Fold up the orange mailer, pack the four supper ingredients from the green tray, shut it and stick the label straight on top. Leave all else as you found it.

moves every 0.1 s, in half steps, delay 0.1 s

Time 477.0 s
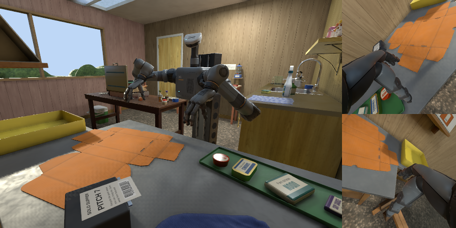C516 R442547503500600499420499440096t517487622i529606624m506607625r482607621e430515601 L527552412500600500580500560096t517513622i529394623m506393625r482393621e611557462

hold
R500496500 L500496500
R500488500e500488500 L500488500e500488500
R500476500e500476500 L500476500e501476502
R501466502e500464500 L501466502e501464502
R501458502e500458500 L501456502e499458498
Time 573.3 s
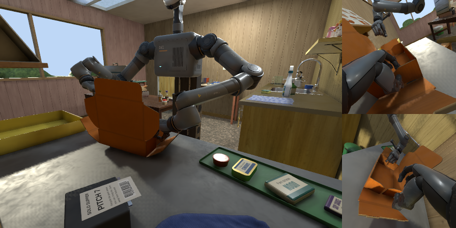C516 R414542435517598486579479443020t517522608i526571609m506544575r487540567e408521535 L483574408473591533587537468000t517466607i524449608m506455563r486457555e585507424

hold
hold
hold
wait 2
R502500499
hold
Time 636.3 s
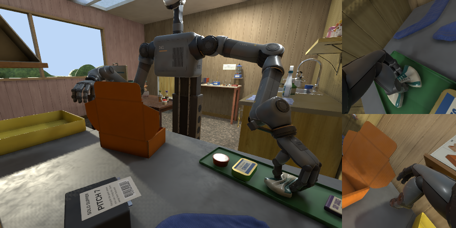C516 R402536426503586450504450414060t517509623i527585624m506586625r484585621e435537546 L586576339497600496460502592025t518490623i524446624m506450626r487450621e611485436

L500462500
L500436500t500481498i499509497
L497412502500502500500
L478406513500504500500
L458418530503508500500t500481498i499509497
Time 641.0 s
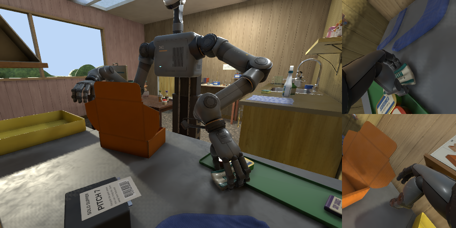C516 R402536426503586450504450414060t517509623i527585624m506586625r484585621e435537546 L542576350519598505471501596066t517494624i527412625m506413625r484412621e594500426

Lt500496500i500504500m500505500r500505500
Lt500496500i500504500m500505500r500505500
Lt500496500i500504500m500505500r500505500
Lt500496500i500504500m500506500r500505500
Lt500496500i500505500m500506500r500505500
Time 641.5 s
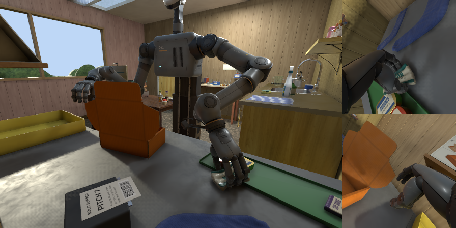C516 R402536426503586450504450414060t517509623i527585624m506586625r484585621e435537546 L542576350519598505471501596052t517488624i527419625m506420625r484420621e594500426

Lt500496500i500505500m500506500r500505500
Lt500496500i500505500m500506500r500505500
Lt500495500i499506500m500506500r501506500
Li499506500m500507500r501506500
L501502502t500495500i499506500m500507499r501506499
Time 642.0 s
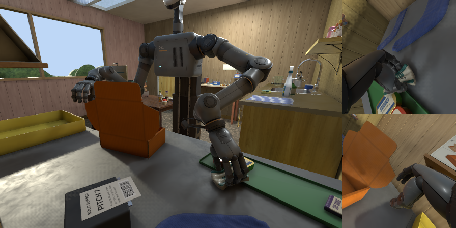C516 R402536426503586450504450414060t517509623i527585624m506586625r484585621e435537546 L542576349519598505472501596043t517486624i526425625m506428625r485426622e594500426

Lt500495500i499507500m500507499r501506499
Lt500494500i499507500m500507499r501506500
Li499508499m500507499
Lt500498499i499509499m500507499r500505500
Li499508499m500507499r501507499
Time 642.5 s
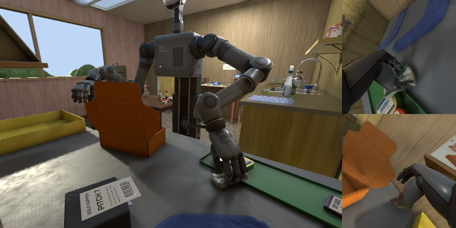C516 R402536426503586450504450414060t517509623i527585624m506586625r484585621e435537546 L542576349519598504472501596034t517484624i525432625m506435625r486432622e594500426

Li499507499m500507499
Li499507499m500507499r501506499
Lm500507499r501506500
Lt500496500i499506500m500507499
Li499506500m500507499r501506500
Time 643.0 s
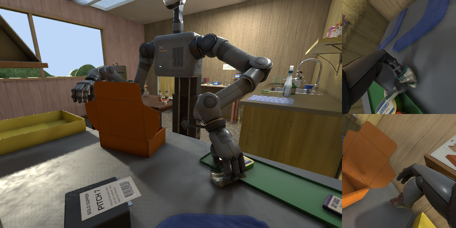C516 R402536426503586450504450414060t517509623i527585624m506586625r484585621e435537546 L542576349519598505472501596031t517488623i525440625m506442626r486439622e594500426

Li499507499m500507499r501507499
Li499508499m500508499r501507499
Li499508499m500508499r501507499
Li499508499m500508498r501507499
Lt500492500m500504498r501508499
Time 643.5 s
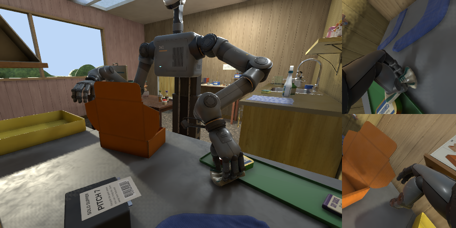C516 R402536426503586450504450414060t517509623i527585624m506586625r484585621e435537546 L542576349519598504471501596026t517489624i524445626m506447627r487445622e594500426

Lt500486499i499506498m500505497
Lt500480498i499508497m500506497
Lt501478497i499510496m500507497r500504498
Lt501480497m500507497
Lt501482497i499509497m500507497
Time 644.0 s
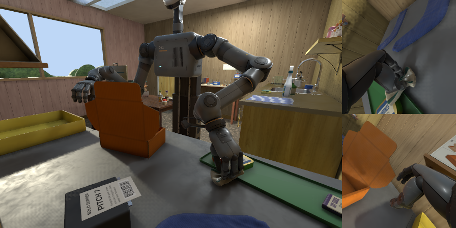C516 R402536427503586450504450414060t517509623i527585624m506586625r484585621e435537546 L542576349519598505472501596015t518482624i524451624m506450625r487450622e594500426

Lt500483497
Lt500486498i500506498
Lt499487498r500503499
Lt499487497
Lt499487497
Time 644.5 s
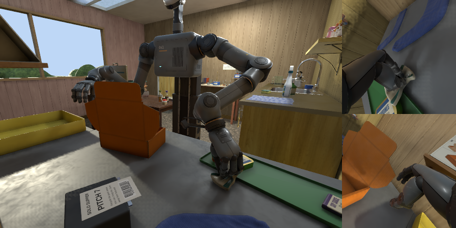C516 R402536427503586450504450414060t517509623i527585624m506586625r484585621e435537546 L542576350519598505472501596001t519474623i523457622m506457622r487449622e594500426

L502506499
Lt499487497
hold
L503506500
hold
L502508499
hold
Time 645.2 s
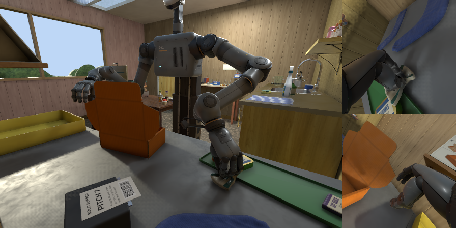C516 R402536427503586450504450414060t517509623i527585624m506586625r484585621e435537546 L542576350519598505472501596000t519474623i523457622m506457622r487449622e594500426

hold
hold
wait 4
L503502500
L503498500
L504494499t499487497
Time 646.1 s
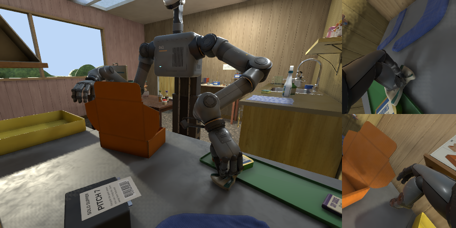C516 R402536427503586450504450414060t517509623i527585624m506586625r484585621e435537546 L542576350519598505472501596000t519473623i523457622m506457622r487449622e594500426

L504490499
L502488499
L500486500t499488497
L500484500
L500484500
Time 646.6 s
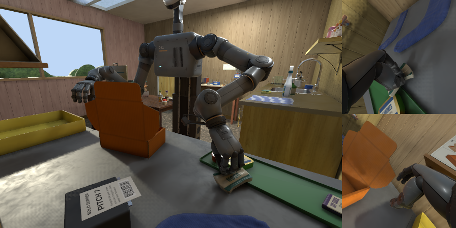C516 R402536426503586450505450414060t517509623i527585624m506586625r484585621e435537546 L543573350519598505471501596000t517471623i523456623m506456623r487452621e595498426

L500488500r500501500
L500492500
L500496500
hold
Lr500501500
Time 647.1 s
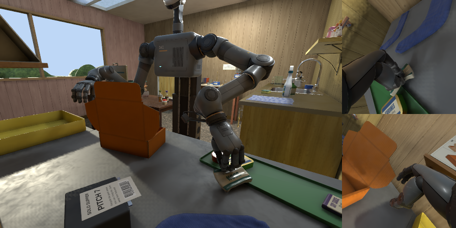C516 R402536426503586450505450414060t517509623i527585624m506586625r484585621e435537546 L543571350519598505471501596000t517471623i523456623m506456623r487453621e596497426

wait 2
L499490498
L496482498
L493476500e504484495
L488476504500502500500
L479480512500506503500
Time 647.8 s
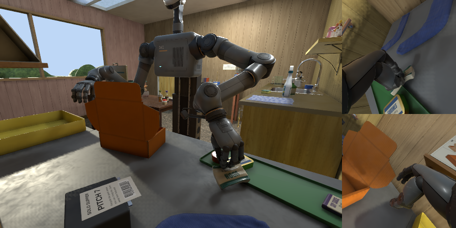C516 R402536426503586450504450414060t517509623i527585624m506586625r484585621e435537546 L541566350519598505472501596000t517470623i523456623m506456623r487454621e596495425

L472486522499508506500
L465490530500512507500
L460494533500514507500
L459498536499514508500
L459500536499514508500
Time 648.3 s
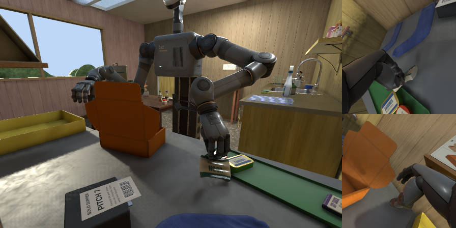C516 R402536426503586450504450414060t517509623i527585624m506586625r484585621e435537546 L532564356514599502481500598000t516470623i523456623m506456623r487454621e597495426

L459498536499514508500
L459498536499512508500
L459498536500512507500e500502500
L459498536500514507500
L463498531500514507500
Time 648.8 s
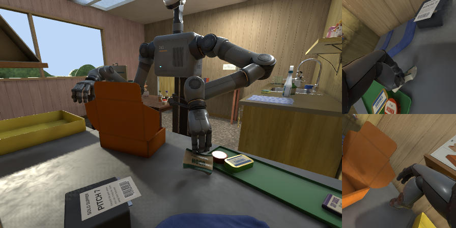C516 R402536426503586450504450414060t517509623i527585624m506586625r484585621e435537546 L521565366507600500494500600000t516470623i523456623m506457622r487454621e598496427

L468500527499512506500
L480498517
L493498507500502503500
hold
L502500499
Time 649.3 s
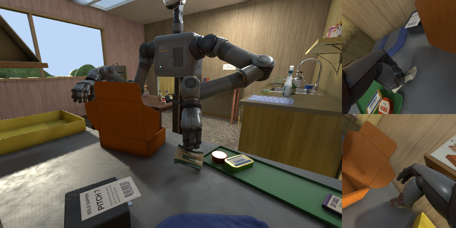C516 R402536426503586450504450414060t517509623i527585624m506586625r484585621e435537546 L515565370503600499501501600000t516470623i523456623m506457622r487454621e598498428

hold
hold
L486488515500506500500
L473478531501512502500
L463470545501516504500
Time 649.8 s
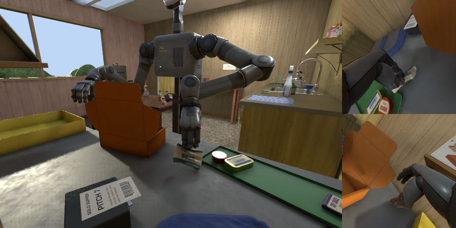C516 R402536426503586450505450414060t517509623i527585624m506586625r484585621e435537546 L512563373503600499505500600000t516470623i523455623m506457622r487454621e598498428

L458468552501518504500
L455466554501518504500e495494493
L454464552501520504500
L454464552501520504500
L452464553502520506500
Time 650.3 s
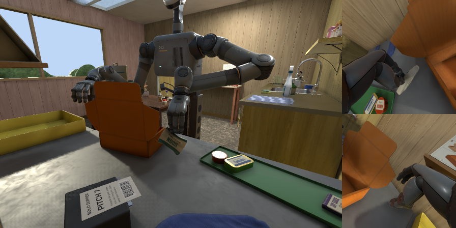C516 R402536426503586450504450414060t517509623i527585624m506586625r484585621e435537546 L501555386499600499521501598000t516469623i523455623m506457622r487454621e597497427

L451466552502518506500
L448470551501518504500
L440474550501514504500
L433480547501510502500e443530479
L425488543501508502500
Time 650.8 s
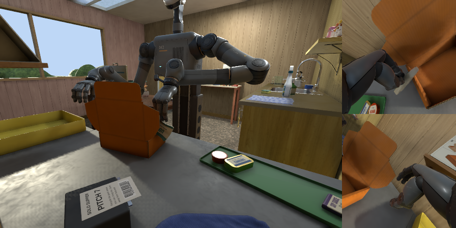C516 R402536426503586450505450414060t517509623i527585624m506586625r484585621e435537546 L486547400495600501535501594000t516469623i523455623m506457622r487454621e591501424

L420496539
L418500536
L416500537
L416500537e407524492
L415502536e409516496
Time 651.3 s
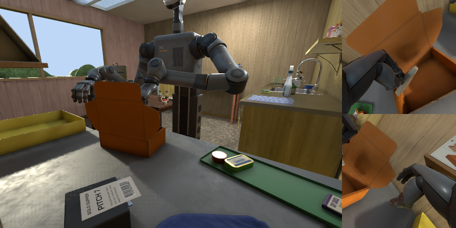C516 R402536426503586450504450414060t517509623i527585624m506586625r484585621e435537546 L462547411495600501538501593000t516469623i523455623m506457622r487454621e563513420

L420510532e413514502
L429520528e427514508
L445538519e448514513
L463554509501500502500e470514516
L478564503e486514515
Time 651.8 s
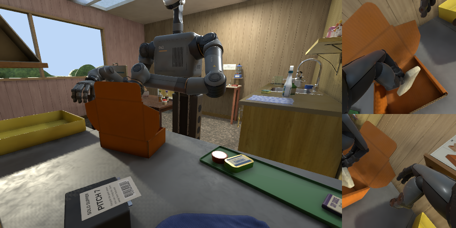C516 R402536426503586450504450414060t517509623i527585624m506586625r484585621e435537546 L445555417495600501538501593000t516469623i523455623m506457622r487454621e546516422

L487566499
L492562496
L494554495
L495546496
L497540495
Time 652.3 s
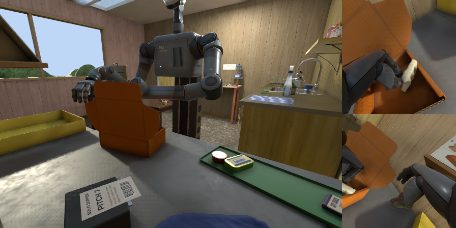C516 R402536426503586450505450414060t517509623i527585624m506586625r484585621e435537546 L443569416495600501538501593000t515468622i523457622m506457622r487454621e545519425

L495534493
L497526495
L500516500
hold
hold
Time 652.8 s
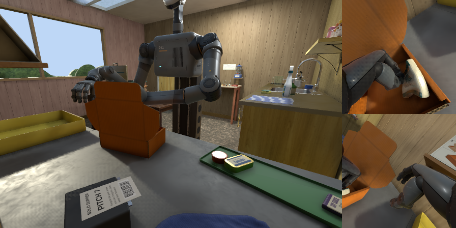C516 R402536426503586450504450414060t517509623i527585624m506586625r484585621e435537546 L442576415495600501538501593000t516467622i523458622m506456623r487454621e544521427

L508504494
L517506490
L522508487
L526508484
L525508483
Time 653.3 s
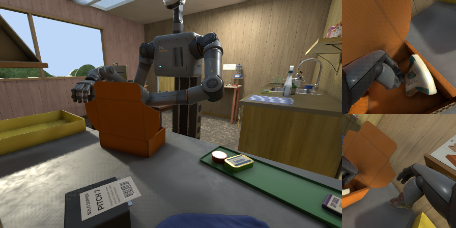C516 R402536426503586450504450414060t517509623i527585624m506586625r484585621e435537546 L446578413495600501538501593000t516467622i523458622m506456623r487454621e547521427

L523506484
L520506483i500499500m500496500r500497500
L518506485
L511502492t502496499i500497500r500497500
L505500497t501503501i501494502m500497502r500497500
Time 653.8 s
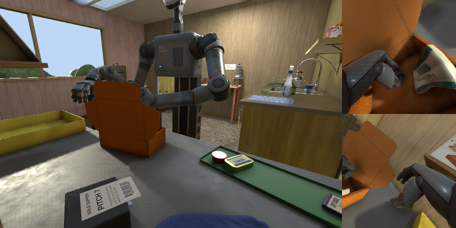C516 R402536426503586450504450414060t517509623i527585624m506586625r484585621e435537546 L451579409495600501538501593000t516467622i523457622m506453623r487451620e554520426

hold
Lm500498501
L498498501t501498500i500496501
L496486508t501493498i500500499m500501499
L490472517t502491497i500501499m500502499r500501500e488494494
L478464525
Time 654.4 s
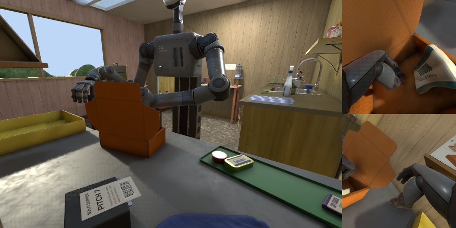C516 R402536426503586450504450414060t517509623i527585624m506586625r484585621e435537546 L451577410495600501538501593000t516467623i523456622m506451624r487449620e553520425

L472466530t501500500i500496501m500499500r500499500
L463474534t500504501i500494502m500498501r500499500
L460490533
L470508524t500502500i500495501
L485516510t501495499i500499500m500501500
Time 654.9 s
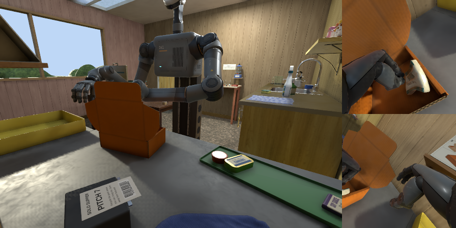C516 R402536426503586450504450414060t517509623i527585624m506586625r484585621e435537546 L443572417495600501538501593001t516469623i523455623m506450624r487449620e545521427

L494512502t501490497i500504498m500506498r500501500
L500506500i500505498
Lt500498501i500496501m500501501r500504500
Lt501498502
Lt501497501
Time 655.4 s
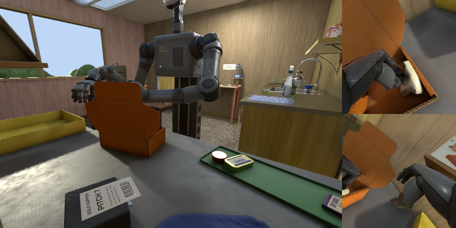C516 R402536426503586450504450414060t517509623i527585624m506586625r484585621e435537546 L441574418495600501538501593000t516467622i523456623m506455623r487450621e543522428

L500504500t501494500
L500508500t501493500
L500510500t500493500
L503510500t501492500
L503510500t501491499
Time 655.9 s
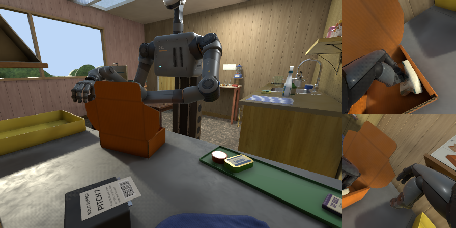C516 R402536426503586450504450414060t517509623i527585624m506586625r484585621e435537546 L441575418495600501538501593000t516464625i523454623m506453625r487453620e543522428

L502510499t501490499
L500510500t502489497i500502500m500502499e499496496
L501510502t503484495i500505498m500504498
L502510499t503481493i499507497m500505497
L502510499
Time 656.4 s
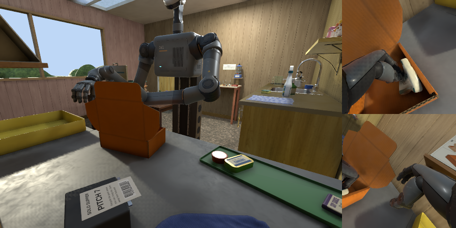C516 R402536426503586450504450414060t517509623i527585624m506586625r484585621e435537546 L441578418495600501538501593000t515459625i524452624m506452625r487453620e543522428

Lt503484494
L500500500
hold
hold
hold
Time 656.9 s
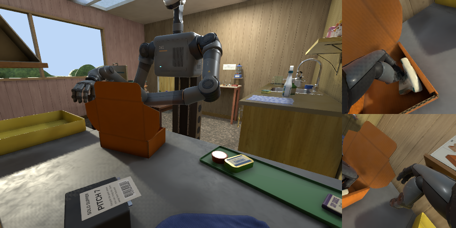C516 R402536426503586450504450414060t517509623i527585624m506586625r484585621e435537546 L441578418495600501538501593000t515459624i524452624m506451625r487453620e543522428

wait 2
L502506499
L503508498
L508508494
L513508491
L517508486
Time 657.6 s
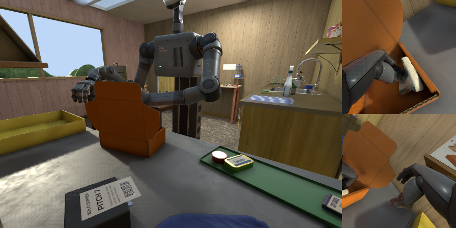C516 R402536427503586450504450414060t517509623i527585624m506586625r484585621e435537546 L442579418494600501538501592000t515459624i524452624m506451625r487453620e544522428

L522506482
L523504484
L520502483
L518500485
L517498486
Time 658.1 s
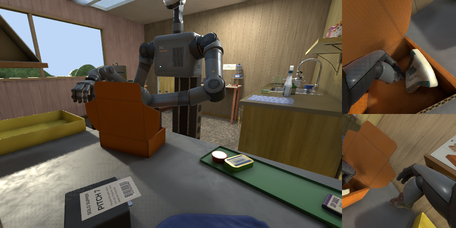C516 R402536426503586450504450414060t517509623i527585624m506586625r484585621e435537546 L447580414495600501538501593000t515459624i524452624m506451625r487453620e549522427

L517500486
L516500488
L513500491t502499500i500497501m500498500r500496500
L507500495
Lt502499499i500497500m500498499
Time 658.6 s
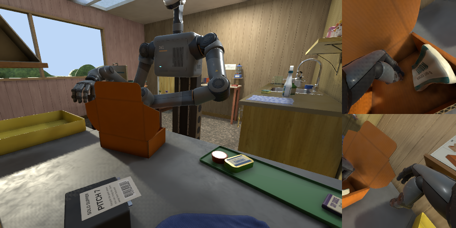C516 R402536426503586450505450414060t517509623i527585624m506586625r484585621e435537546 L451580411495600501538501593000t515459624i524450625m506450625r487451620e553521426

Lt501499499
Lt501498499
Lt501495499i500501500m500501500
L500498500t501495499m500501500r500499501
L496490505t501506501i501492502m500491502r499490502
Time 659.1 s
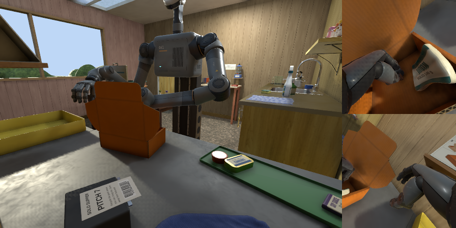C516 R402536426503586450504450414060t517509623i527585624m506586625r484585621e435537546 L451580410495600501538501593000t516458624i524448625m506449625r487449620e554521426

L494480509t500525501i502478502m500477502r498476503e493494493
L492474513501500502500t501532501i504462500m500468500r497466500
L490476514502502503500t500532499i503473499m500470499r498475499
L489480515503504508500i502482497m500481498
L489484515505506511500r499492499
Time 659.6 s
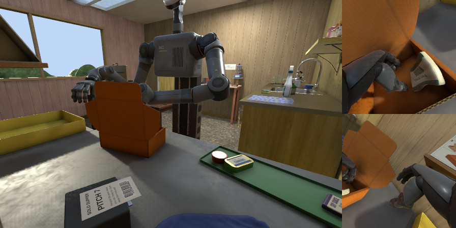C516 R402536426503586450504450414060t517509623i527585624m506586625r484585621e435537546 L449574414493600502539501592061t517491625i527414626m506414626r484415622e553520425

L487488516509508516500
L487490516509508520500i500499500
L485492518511510522500
L487494516511510522500
L486494515511510522500
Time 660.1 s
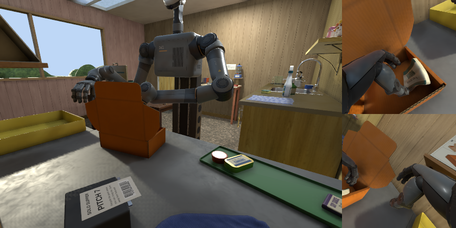C516 R402536426503586450504450414060t517509623i527585624m506586625r484585621e435537546 L445572418477597512546500589072t516498624i528409625m506409625r483409621e557521426

L488496514510508517500e518498502
L493498507505504511500
hold
hold
hold
L495508503t501498500i500502500m500502500r500502500
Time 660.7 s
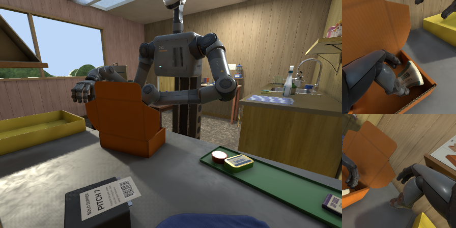C516 R402536426503586450504450414060t517509623i527585624m506586625r484585621e435537546 L442571421467593518550501587072t516498624i528409625m506409625r483409621e561521427

L491518504t501496500i500503500m500501500
L489524505499500498500t500498500i500502500m500502500r500501500
L489526505m500501500r500501500
L489524505
L491520504499500498500
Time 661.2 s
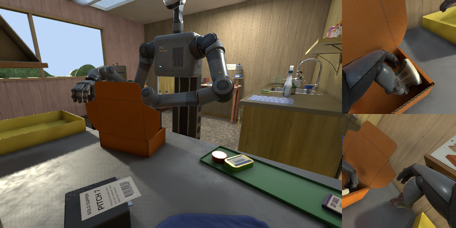C516 R402536426503586450504450414060t517509623i527585624m506586625r484585621e435537546 L440575422468593518550501586068t517496624i527411625m506411625r484411621e558523429

L492512503
hold
hold
Lt501499500
Lt501497500i500503500m500503500r500502500
